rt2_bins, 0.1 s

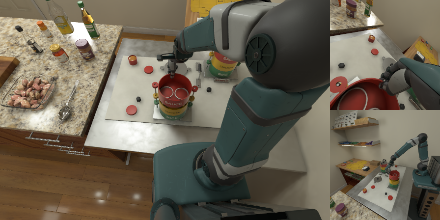R 475 101 210, -25 8 -97, 97 2 -25, 0, tips 15 41 123, 24 51 124, 5 53 124. Base. Head -4 62. Camera 4 168 764, 46 -3 -88, -7 -100 0

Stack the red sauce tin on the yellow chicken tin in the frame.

0 128 128 128 128 128 128 255 128 128 128 128 128 128 128 128 128 128 128 128 128 128
